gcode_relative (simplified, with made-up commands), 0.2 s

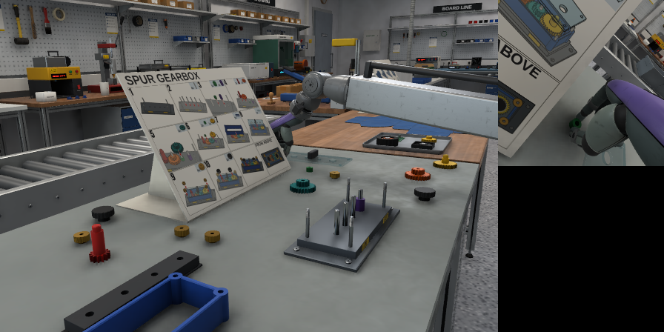R 927 203 866, 0 0 -100, 95 31 0, 0, tips 15 37 122, 16 63 122, 6 35 84, -9 31 77, -18 32 68. Base. Camera 78 961 1137, 77 -59 -25, -61 -79 -2

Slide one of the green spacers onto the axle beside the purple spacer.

G91 G1 X-5.9 Y-0.7 Z14.7 A0.0 B0.0 C0.0 S0.2
M100 (thumb) 0.0 1.1 -0.8
M100 (index) 0.0 -1.4 -0.5
M100 (middle) 0.0 -1.2 -2.1
M100 (ring) 0.1 -0.4 -1.8
M100 (little) 0.8 -0.4 -1.8
